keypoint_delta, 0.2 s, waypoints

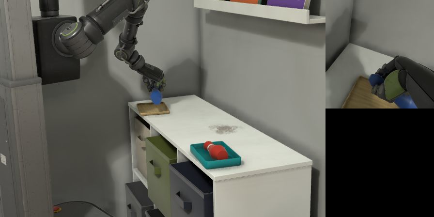R -48 464 2110, 0 95 32, 100 0 0, 21, tips 15 31 113, 26 69 114, 6 67 114, -12 46 56, -25 44 52. Camera 546, -1 25 97, 100 4 0

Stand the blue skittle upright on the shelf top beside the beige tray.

R507494478520490525490491521t507533484i498484496m499484493r500500500l500500500
